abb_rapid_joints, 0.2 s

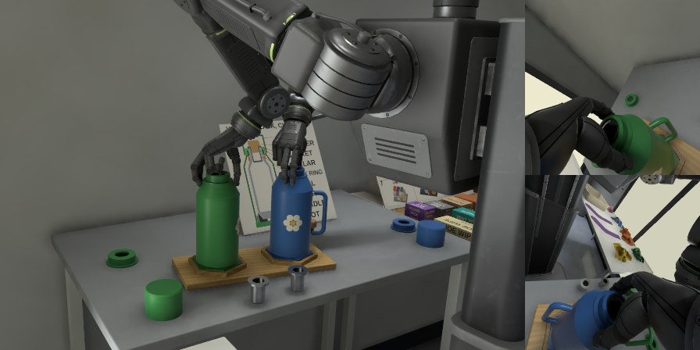R joints 94 33 -108 102 126 -56 -69, 414 -30 206, 0 0 -100, -53 85 0, 63, tips 11 2 105, 20 78 106, 5 78 105, -8 34 53, -18 33 48. L joints 120 14 -138 116 80 -74 150, 467 132 206, 0 0 -100, -60 -80 0, 62, tips 14 -4 105, 20 -78 106, 5 -78 105, -8 -34 53, -18 -33 48. Torso joints 753. Base. Camera -402 738 501, 74 -62 -26, -63 -77 3
T_ROB_R: MoveAbsJ [94.1,32.8,-107.9,101.8,125.9,-55.8,-69.5], vmax, fine, tool0;
T_ROB_R: g_MoveTo 63.0;
T_ROB_R: Set_thumb [11.2,2.5,105.0];
T_ROB_R: Set_index [20.3,77.9,106.0];
T_ROB_R: Set_middle [5.2,78.3,105.3];
T_ROB_R: Set_ring [-7.9,33.6,53.3];
T_ROB_R: Set_little [-18.2,32.7,48.3];
T_ROB_L: MoveAbsJ [120.4,14.0,-138.1,116.5,79.9,-74.0,150.0], vmax, fine, tool0;
T_ROB_L: g_MoveTo 61.9;
T_ROB_L: Set_thumb [13.5,-3.5,105.3];
T_ROB_L: Set_index [19.7,-78.2,106.0];
T_ROB_L: Set_middle [4.9,-77.9,105.2];
T_ROB_L: Set_ring [-8.3,-33.6,52.9];
T_ROB_L: Set_little [-18.3,-33.0,47.9];
Set_torso [753.3];
Set_base [0.0,0.0,0.0];

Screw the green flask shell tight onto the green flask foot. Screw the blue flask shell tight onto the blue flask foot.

T_ROB_R: MoveAbsJ [100.1,36.7,-115.9,111.4,114.9,-37.3,-40.9], vmax, fine, tool0;
T_ROB_R: g_MoveTo 48.0;
T_ROB_R: Set_thumb [14.2,9.7,105.0];
T_ROB_R: Set_index [19.1,74.0,106.4];
T_ROB_R: Set_middle [4.9,75.0,105.4];
T_ROB_R: Set_ring [-7.9,33.6,53.0];
T_ROB_R: Set_little [-18.1,32.7,48.6];
T_ROB_L: MoveAbsJ [122.2,19.2,-141.5,123.7,62.7,-65.4,138.1], vmax, fine, tool0;
T_ROB_L: g_MoveTo 47.8;
T_ROB_L: Set_thumb [12.7,-8.1,105.3];
T_ROB_L: Set_index [19.8,-75.1,106.0];
T_ROB_L: Set_middle [5.1,-74.8,105.2];
T_ROB_L: Set_ring [-8.3,-34.6,52.4];
T_ROB_L: Set_little [-18.1,-33.0,47.7];
Set_torso [752.3];
